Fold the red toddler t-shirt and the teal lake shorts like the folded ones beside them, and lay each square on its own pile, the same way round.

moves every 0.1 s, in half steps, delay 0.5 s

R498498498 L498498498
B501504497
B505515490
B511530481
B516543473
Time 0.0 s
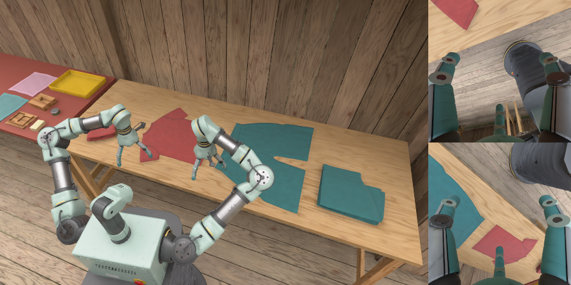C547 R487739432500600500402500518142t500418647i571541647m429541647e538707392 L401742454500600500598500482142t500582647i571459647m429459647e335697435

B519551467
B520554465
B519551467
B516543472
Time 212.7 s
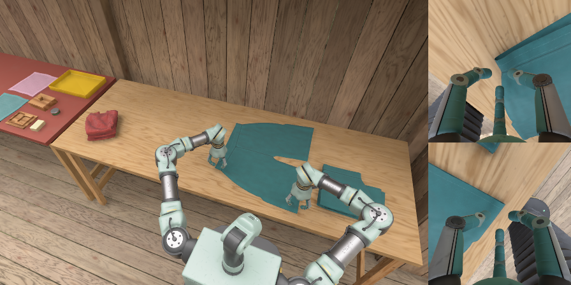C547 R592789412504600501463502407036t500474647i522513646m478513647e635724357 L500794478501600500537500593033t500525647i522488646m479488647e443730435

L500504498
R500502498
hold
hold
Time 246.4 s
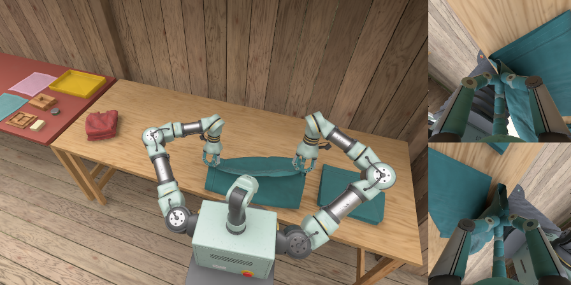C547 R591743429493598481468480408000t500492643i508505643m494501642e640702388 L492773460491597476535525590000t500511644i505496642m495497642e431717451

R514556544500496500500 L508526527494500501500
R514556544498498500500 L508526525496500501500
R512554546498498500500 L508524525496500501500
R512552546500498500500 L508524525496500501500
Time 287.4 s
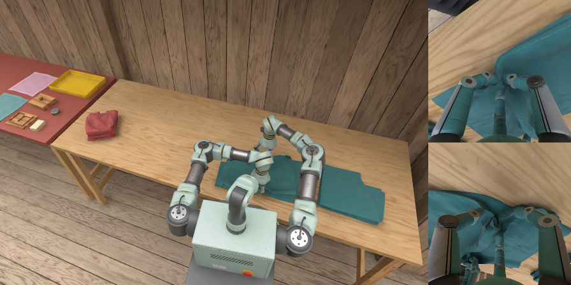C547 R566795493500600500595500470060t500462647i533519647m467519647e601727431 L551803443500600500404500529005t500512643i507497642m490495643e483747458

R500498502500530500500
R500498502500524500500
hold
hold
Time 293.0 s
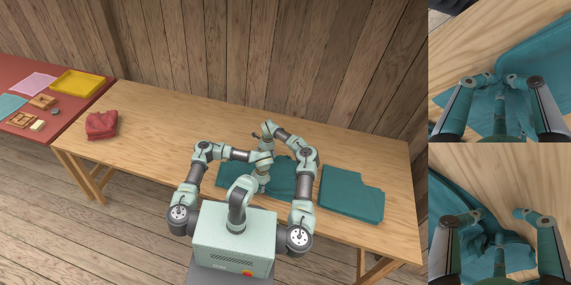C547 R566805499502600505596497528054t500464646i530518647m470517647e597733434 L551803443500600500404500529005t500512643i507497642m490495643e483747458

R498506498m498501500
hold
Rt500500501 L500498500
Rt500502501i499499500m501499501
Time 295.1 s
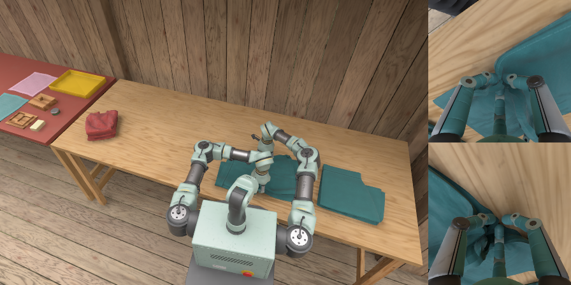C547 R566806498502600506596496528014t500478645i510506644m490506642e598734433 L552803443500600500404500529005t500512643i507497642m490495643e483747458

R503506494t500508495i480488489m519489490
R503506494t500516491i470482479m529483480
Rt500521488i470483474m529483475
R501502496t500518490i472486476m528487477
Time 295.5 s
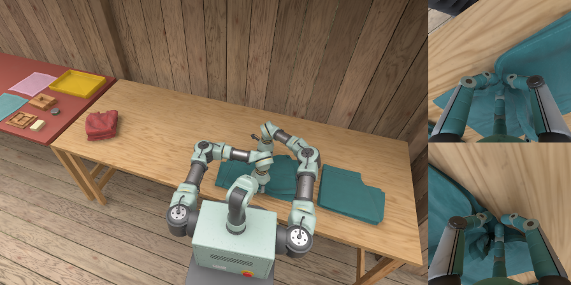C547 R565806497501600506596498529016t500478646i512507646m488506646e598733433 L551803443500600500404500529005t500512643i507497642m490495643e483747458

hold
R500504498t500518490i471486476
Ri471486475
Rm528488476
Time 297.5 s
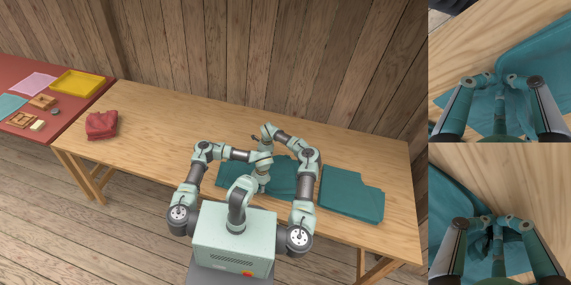C547 R565807496502600506596497528001t500484643i505500643m495499643e599733433 L551803443500600500404500529005t500512643i507497642m490495643e483747458

R499474496 L500480500
R499474496 L500480500
R499474496 L498480500
R499474496 L498480498
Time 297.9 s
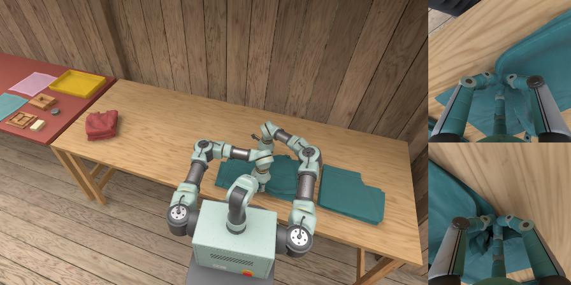C547 R566805496502600505596497528001t500484643i505500643m495499643e599732433 L552800443500600500404500529005t500512643i507497642m490495643e483745458

R499474496 L498480498
R499478496 L498484498
R498480498 L498486500
hold
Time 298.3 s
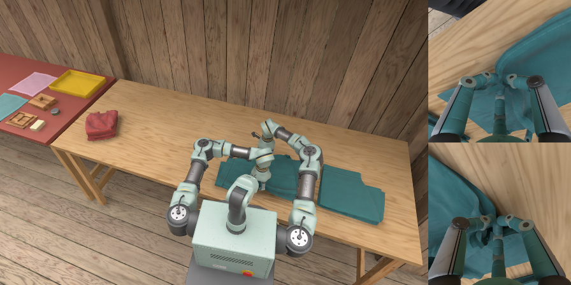C547 R566800496502600505596497528001t500484643i505500643m495499643e599729432 L552797443500600500404500529005t500512643i507497642m490495643e484743458

hold
hold
hold
hold
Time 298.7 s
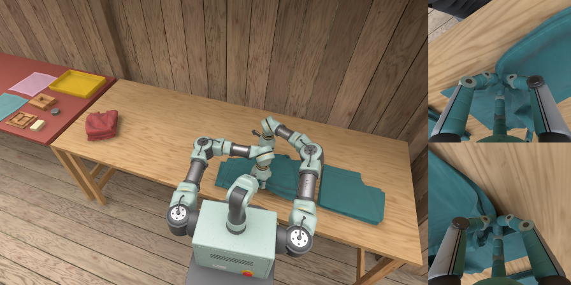C547 R566796496502600505596497528001t500484643i505500643m495499643e599726431 L552794443500600500404500529005t500512643i507497642m490495643e484741458

hold
R499486496498500500500 L498492498
R499476496 L498486498
R498468498 L498478498
R498466498 L499472496500502500500
R499462496 L499464496
R499458496 L499458496
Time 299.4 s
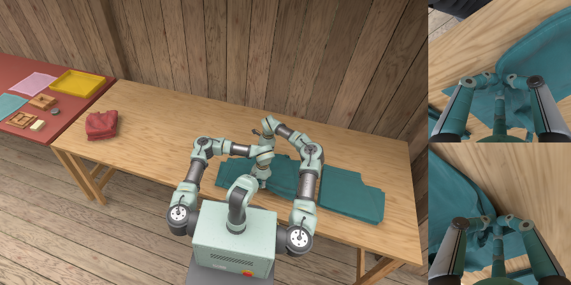C547 R566795496502600505596497528001t500484643i505500643m495499643e599725431 L552793443500600500404500529005t500512643i507497642m490495643e483740458

R501454494 L499454496
R501452494500502500500 L499452496500502500500
R501452494 L497452495
R501452494500504500500 L497452495500504500500
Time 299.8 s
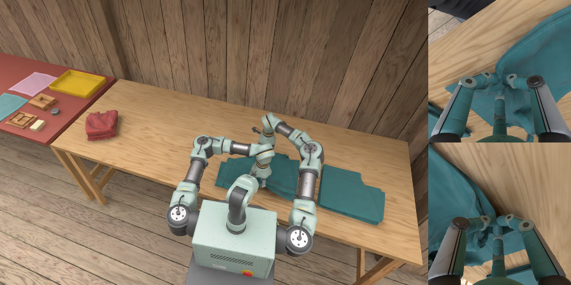C547 R566791496502600504596497529001t500484643i505500643m495499643e598723431 L551790443500600500404500530005t500512643i507497642m490495643e484738458

R501452494 L497452495
R501450492500504500500 L495450495500504500500
R501450492 L495450495
R503448490500504500500 L495450495500504500500
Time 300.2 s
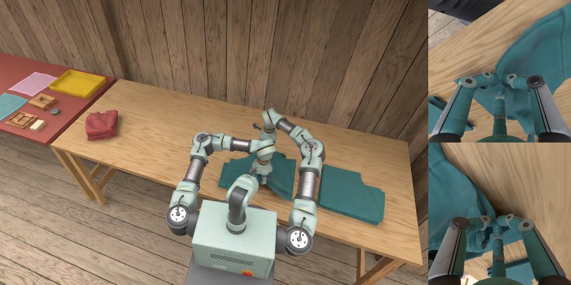C547 R566783495502600504596497528001t500484643i505500643m495499643e598718430 L551783443500600500405500530005t500512643i507497642m490495643e484732457

R503448490500506500500 L495448495500506500500
R505446491500508500500 L493446495500508500500
R506444489500510500500 L491444495500510500500
R508444487500512500500 L487444494500510500500
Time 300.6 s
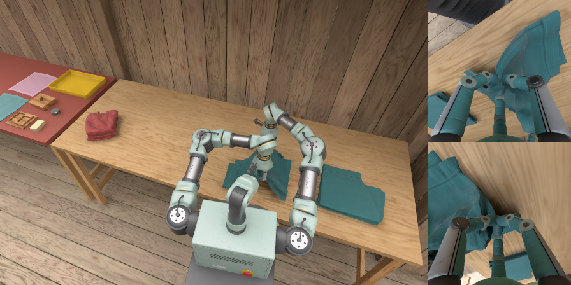C547 R566775495502600504596497526001t500484643i505500643m495499643e597713429 L551774443500600500405500532005t500512643i507497642m490495643e484726456

R508442485500512498500 L485444494500512500500
R510444483500514498500 L485444494500514500500
R511444481500516500500 L486444496500516500500
R513446482500518500500 L486446496500516500500
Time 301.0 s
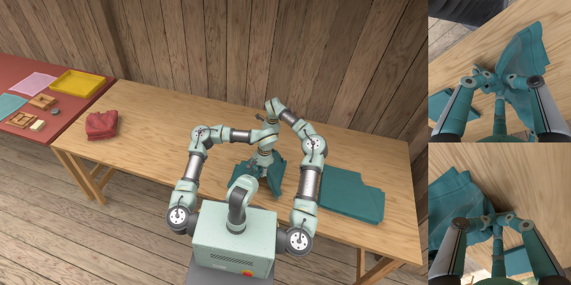C547 R567765493502600504597497523001t500484643i505500643m495499643e597708427 L550765442500600500407500536005t500512643i507497642m490495643e483719455

R515450480500518500500 L484448498500518500500
R515452480500518500500 L484452498500520500500
R517454478502520502500m528488476 L484454500500520500500
R518456476502522502500 L484456500502522502500
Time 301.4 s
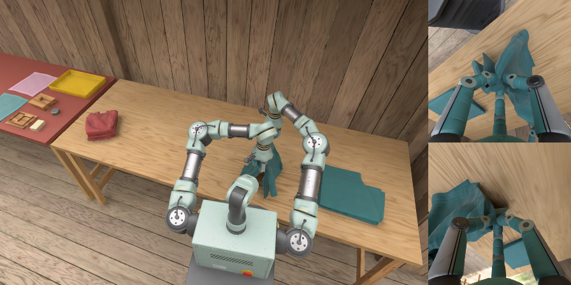C547 R569755491503600504599496515001t500484643i505500643m495499643e596702424 L548755441499600500410500543005t500512643i507497642m490495643e481711453

R522458473503526505500 L484456502503526505500
R524460471505528507500 L484460502505528507500
R524464471505526507500 L483464504507526507500
R520468475505524505500 L486470502505524507500
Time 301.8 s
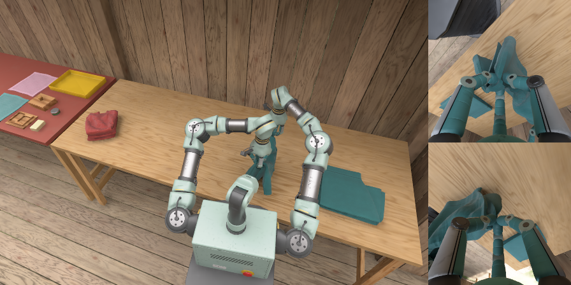C547 R572746488503600504600497504001t500484643i505500643m495499643e597697421 L546746441499600500415500553005t500512643i507497642m490495643e479704450

R515476478503520505500 L489476505505520505500
R510480483504516503500 L492482503504516503500
R506488489 L494488501
hold
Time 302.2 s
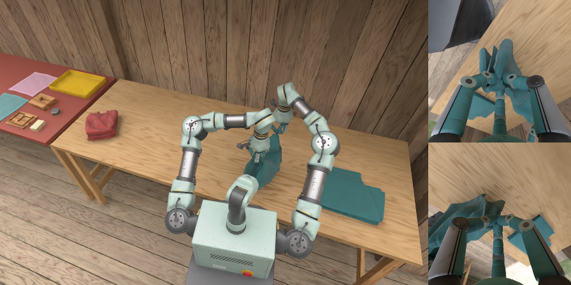C547 R576739484501600506599500488001t500484643i505500643m496499643e602693416 L543739442497600502424497565004t500512643i507496642m490495643e477697447

hold
hold
hold
hold
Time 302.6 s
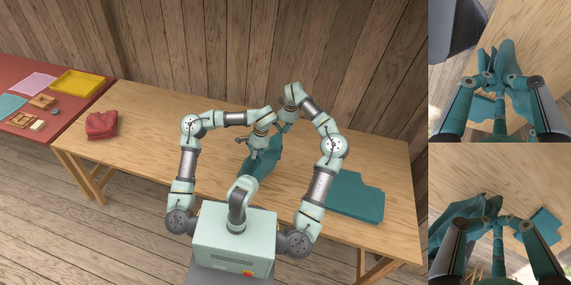C547 R580734480499600509597503475001t500484643i505500644m496499643e607691412 L541735443494600505434492575004t500512643i507496642m490495643e476692444

hold
R496496497
hold
hold
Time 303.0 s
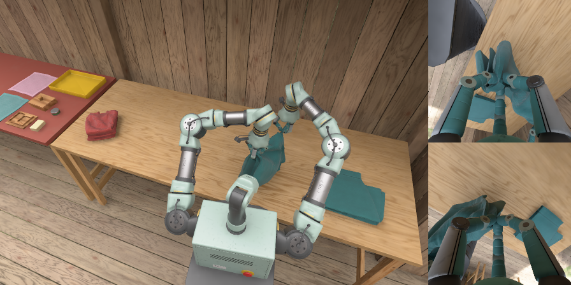C547 R580734480499600509596503474001t500484643i505500644m496499643e608690411 L541734443494600506435492576004t500512643i507496642m490495643e476691443

hold
hold
hold
hold
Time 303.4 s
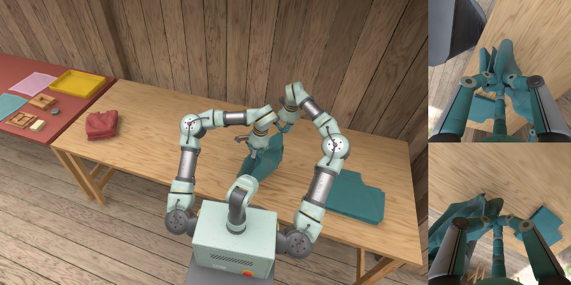C547 R580734480499600509596503474001t500484643i505500644m496499643e608690411 L541734443494600506435492576004t500512643i507496642m490495643e476691443

hold
hold
hold
hold
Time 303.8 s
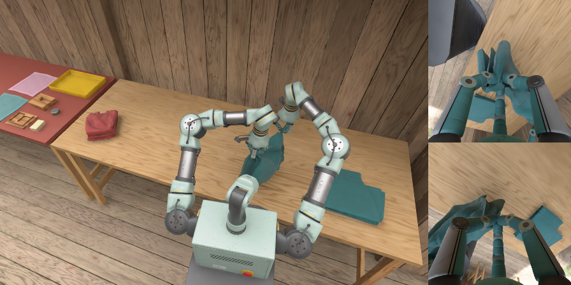C547 R580734480499600509596503474001t500484643i505500644m496499643e607690411 L541734443494600506435492576004t500512643i507496642m490495643e476691443

hold
hold
hold
hold
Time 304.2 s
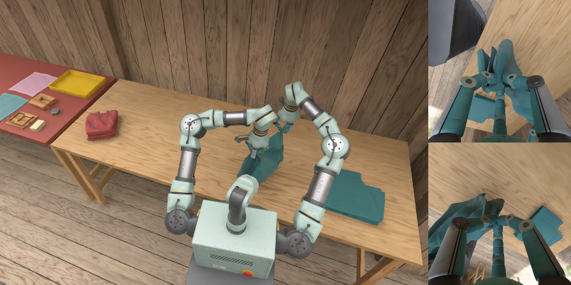C547 R580734480499600509596503474001t500484643i505500644m496499643e607690411 L541734443494600506435492576004t500512643i507496642m490495643e476691443

hold
hold
hold
hold
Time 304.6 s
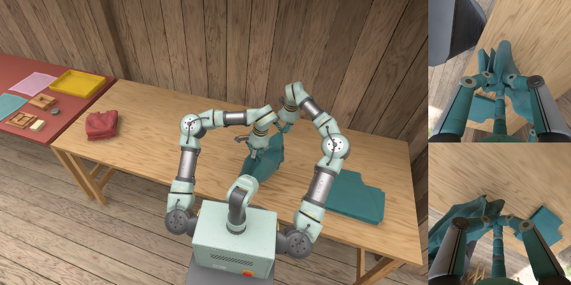C547 R580734480499600509596503474001t500484643i505500644m496499643e607690411 L541734443494600506435492576004t500512643i507496642m490495643e476691443

R503496492502506502500 L494494499502506502500
R510494485505512505500 L492492503506512503500
R519490481507518507500 L493488509507518505500
R524486477507524507500 L494488513507524505500
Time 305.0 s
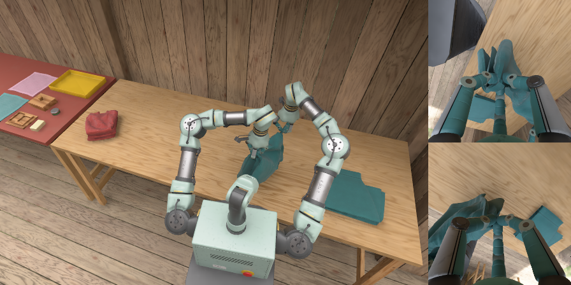C547 R580734480499600509596503474001t500484643i505500644m496499643e607690411 L541734443494600506435492576004t500512643i507496642m490495643e476691443

R525486477507528505500 L495486520507528505500
R525486477509530505500 L497486524509530505500
R525486479509530505500 L498484528509530505500
R525486477509530505500 L500484528509530505500
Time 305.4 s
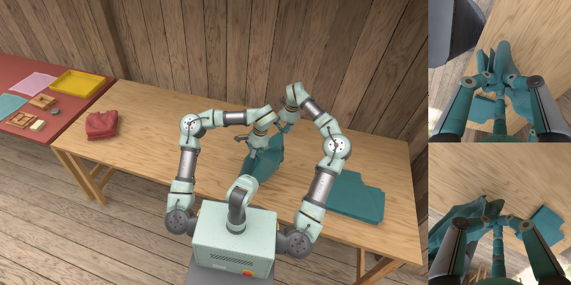C547 R581734479498599510595505471001t500484643i505500644m496499643e609691410 L540734444493600507438490578004t500512643i507496642m490496643e476690443

R525486479510528503500 L500486528510530503500
R523486479510528503500 L502488529512530504500
R521488481510528503500 L504488531512528504500
R519488481512528504500 L505488533512528504500
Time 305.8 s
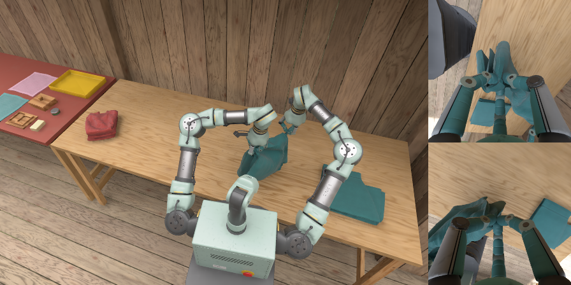C547 R585732476496599516589510456001t500484643i505500644m496499643e617691405 L539732448492599513452484586004t500512643i507496642m490496643e475687440

R521490483512528504500 L507490533512528502500
R519490482512528502500 L507492533512528502500
R518492486512528502500 L509492534512528502500e503510508
R516492488512528502500 L511492538512526502500
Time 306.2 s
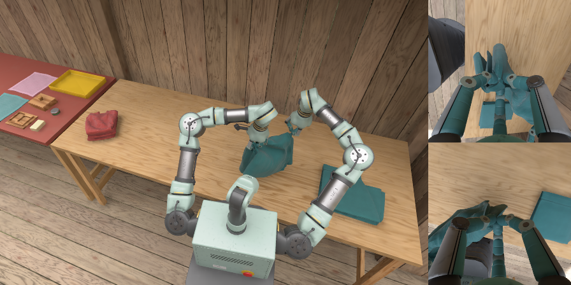C547 R591730473497597522579516441001t500484643i505500644m496499643e623691399 L540730453492597521469478593004t500512643i507496642m490496643e476685438

R518492490512526502500 L515492538512526500500
R517492492512526500500 L516492541514526500500
R517492494512524500500 L516492543514526500500
R517492496512524498500 L518494543514524498500
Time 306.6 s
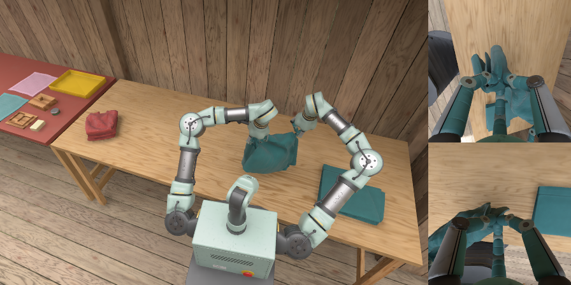C547 R595729470499595530566523429001t500484643i505500644m496499643e629692393 L542728460494596529487471595004t500512643i507496642m490496643e476684438

R514494498510524497500 L518494543512524498500
R512494500510522497500 L518496541510522497500i476514480
R510496501508518499500 L513496534510518497500
R508496501508514499500 L510496526508514499500
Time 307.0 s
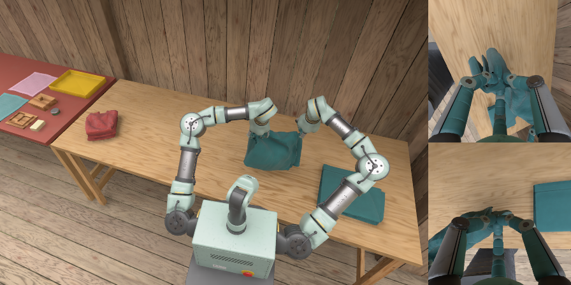C547 R599728469504593537553529420001t500484643i505500644m496499643e632692389 L545727468499593537503463593004t500512643i507496642m490496643e477685439

hold
L501496504
hold
hold
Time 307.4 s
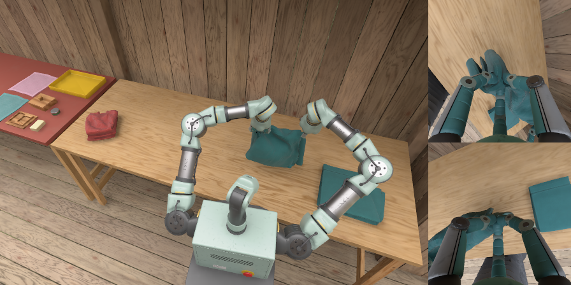C547 R602727469511590542541535416001t500484643i505500644m496499643e634692387 L549727477506590543517456588004t500512643i507496642m490496643e477687440

hold
hold
hold
L495496495
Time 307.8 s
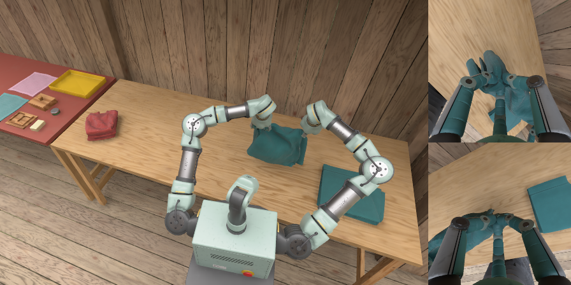C547 R604727469514588545536538414001t500484643i505500644m496499643e634693387 L551727480509588546522453586004t500512643i507496642m490496643e478689441

hold
L494496497500500498500
L496496497
hold
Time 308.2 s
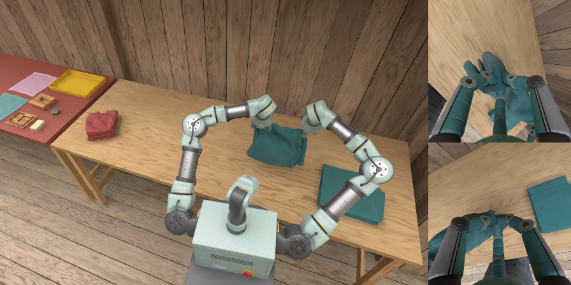C547 R604727469514588545536538415001t500484643i505500644m496499643e634693387 L551727481509588546522453586004t500512643i507496642m490496643e478689441

hold
hold
hold
hold
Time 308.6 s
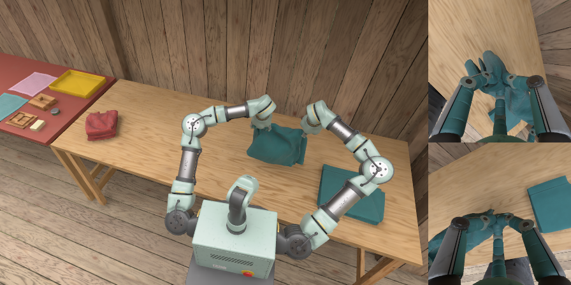C547 R604727469514588545536538415001t500484643i505500644m496499643e634693387 L551726480509588546522453586004t500512643i507496642m490496643e477689441

hold
hold
hold
hold
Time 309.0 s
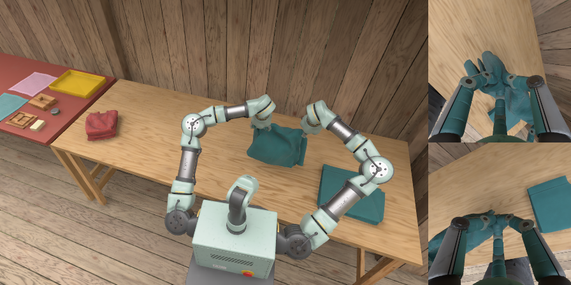C547 R604727469514588545536537415001t500484643i505500644m496499643e634693387 L551726480509588546522453586004t500512643i507496642m490496643e477689441

hold
hold
hold
hold
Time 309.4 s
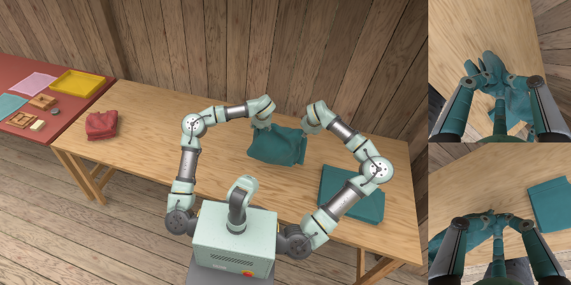C547 R604727469514588545536537415001t500484643i505500644m496499643e634693387 L551726480509588546522453586004t500512643i507496642m490496643e477689441

B500498499
B499492498
B497483495
B496473493
B495463490
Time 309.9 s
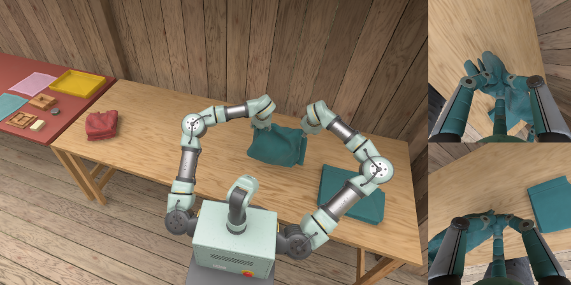C547 R604727469514588545536538415001t500484643i505500644m496499643e634693387 L551726480509588546522453586004t500512643i507496642m490496643e477689441

B493455487
B492449485
B492444484
B491440484
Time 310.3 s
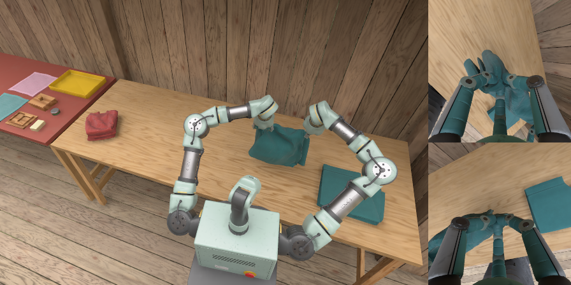C547 R608727467515588544535537414001t500484643i505500644m496499643e638693385 L555727479510588546522453585004t500512643i507496642m490496643e481689440

B490438483
B490438482
B490439482
B491442483
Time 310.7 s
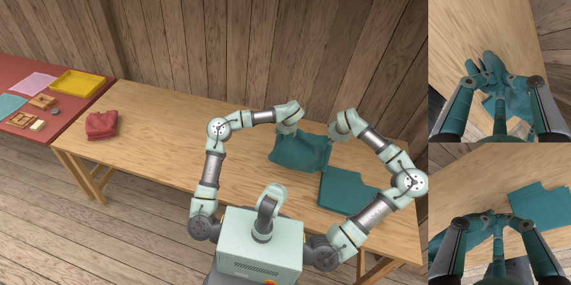C547 R633727456516588544532537413001t500484643i505500644m496499643e657693373 L581726469512588545526453584004t500512643i507496642m490496643e502689435

B492446485
B493451486
B493458488
B495466491
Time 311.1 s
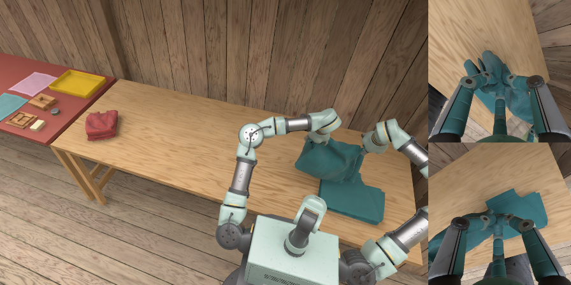C547 R664727439518588543527538411001t500484643i506500644m496499643e683693356 L613726456514588545530453583004t500512643i507496642m490496643e531689426

B496475493
B498485496
hold
hold
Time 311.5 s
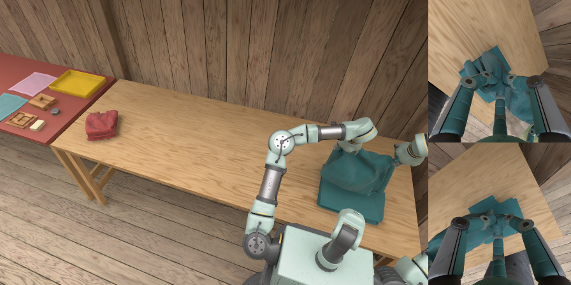C547 R690727424520588542523538410001t500484643i506500644m496499643e705693340 L639726443516588544534453581004t500512643i507496642m490496643e557689416

hold
hold
hold
hold
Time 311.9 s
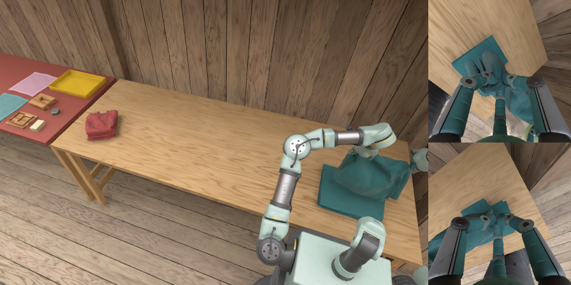C547 R700727417521588542521538410001t500484643i506500644m496499643e716692332 L650726437517588544536453581004t500512643i507496642m490496643e569689411

hold
hold
hold
hold
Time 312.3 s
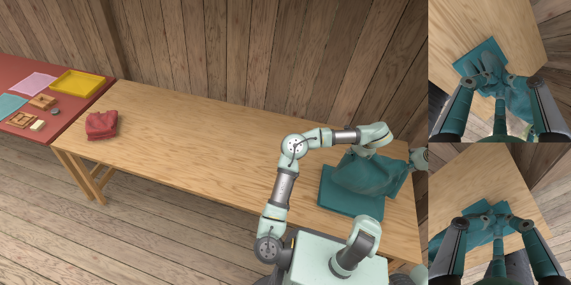C547 R699727418521588542522537410001t500484643i506500644m496499643e716693332 L648727438517588544535453581004t500512643i507496642m490496643e570689411

hold
hold
hold
hold
